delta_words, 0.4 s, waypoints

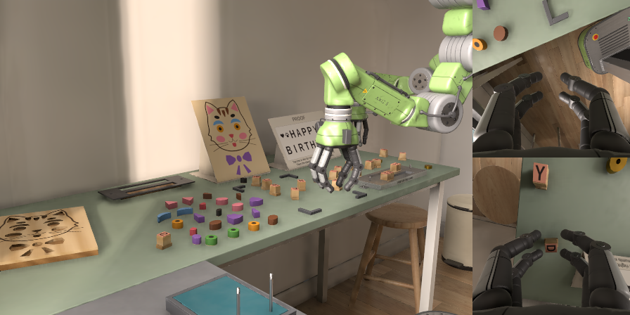R 499 359 1883, 6 100 -4, -56 0 -83, 30, tips 19 -23 146, 18 23 146, -18 23 146, -18 -23 147. L 229 298 1047, 0 100 0, 95 0 31, 28, tips 18 22 147, 18 -22 147, -18 -22 146, -18 22 147. Base. Camera 1170, 0 22 98, 100 0 0

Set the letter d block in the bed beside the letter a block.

R down 21 away 1 tipaway 0 open 4t499498500i500503500m500502500r500498500 L right 0 close 1t500500500i500500500m500500500r500499500 B500500500
